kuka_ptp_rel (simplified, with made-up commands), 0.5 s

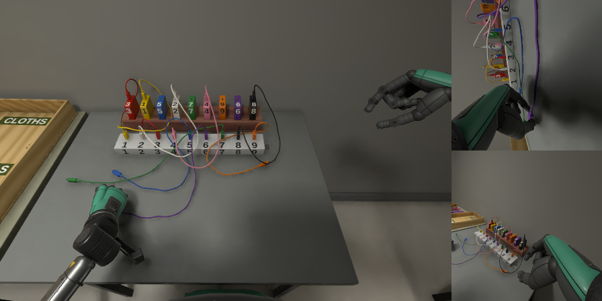R joints 3 43 26 114 91 -81 -4, 423 -301 294, 2 57 -82, 90 34 26, 13, tips 15 27 125, 15 67 126, 6 44 74, -10 40 66, -22 39 59. L joints -28 27 -10 120 -38 -51 7, 366 343 13, 26 74 -62, -94 33 0, 9, tips 15 -30 124, 15 -63 126, 6 -44 74, -10 -40 66, -21 -39 59. Torso joints 328. Base. Head 0 48. Camera 99 0 579, 63 0 -77, 0 -100 0

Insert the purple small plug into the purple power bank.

R: PTP_REL {A1 0.07, A2 0.04, A3 -0.10, A4 0.00, A5 -0.04, A6 0.03, A7 0.06}
R: GRIP(12.0)
L: PTP_REL {A1 0.16, A2 -0.11, A3 -0.08, A4 -0.47, A5 -0.19, A6 0.26, A7 0.20}
L: GRIP(2.2)
L: SET_thumb({thumb_x -0.5, thumb_y -4.2, thumb_z -0.5})
L: SET_index({index_x -0.5, index_y 5.9, index_z 0.0})
